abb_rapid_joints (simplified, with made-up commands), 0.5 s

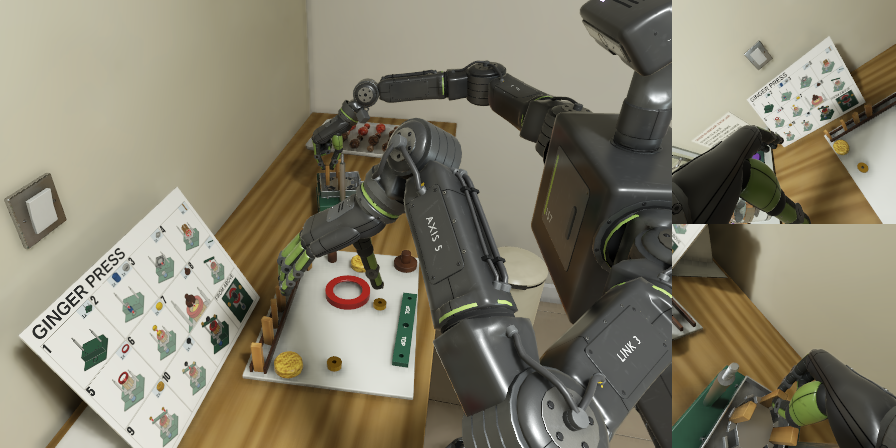R joints 96 73 -105 72 104 -46 -15, 547 -513 133, 1 0 -100, 99 16 1, 0, tips 16 36 124, 16 57 125, 7 45 63, -10 43 55, -22 42 51. L joints 90 51 -59 121 71 -102 62, 449 195 307, 0 0 -100, -100 0 0, 96, tips 15 12 123, 21 -106 124, 4 -106 125, -13 -107 122, -28 -104 102. Torso joints 440. Base. Camera 385 726 736, 9 -84 -54, -99 -11 -1
T_ROB_R: MoveAbsJ [96.3,72.8,-104.6,71.8,103.7,-45.7,-15.0], v10, fine, tool0;
T_ROB_R: g_MoveTo 0.0;
T_ROB_R: Set_thumb [16.2,35.9,124.2];
T_ROB_R: Set_index [15.9,57.0,125.2];
T_ROB_R: Set_middle [6.8,44.8,63.2];
T_ROB_R: Set_ring [-9.9,42.9,55.5];
T_ROB_R: Set_little [-21.9,41.9,50.5];
T_ROB_L: MoveAbsJ [89.7,51.1,-58.5,121.1,71.0,-102.0,61.7], v10, fine, tool0;
T_ROB_L: g_MoveTo 96.0;
T_ROB_L: Set_thumb [15.0,12.0,123.1];
T_ROB_L: Set_index [21.1,-105.6,124.2];
T_ROB_L: Set_middle [4.0,-106.2,125.3];
T_ROB_L: Set_ring [-12.6,-106.9,121.5];
T_ROB_L: Set_little [-28.2,-104.4,102.2];
Set_torso [439.8];
Set_base [0.0,0.0,0.0];

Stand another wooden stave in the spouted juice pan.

T_ROB_R: MoveAbsJ [95.8,73.0,-104.7,72.0,103.7,-44.9,-15.0], v10, fine, tool0;
T_ROB_R: Set_thumb [18.2,49.3,119.9];
T_ROB_R: Set_index [18.1,43.1,120.4];
T_ROB_R: Set_middle [6.7,44.9,63.5];
T_ROB_R: Set_ring [-10.0,43.2,55.1];
T_ROB_R: Set_little [-21.2,41.1,51.3];
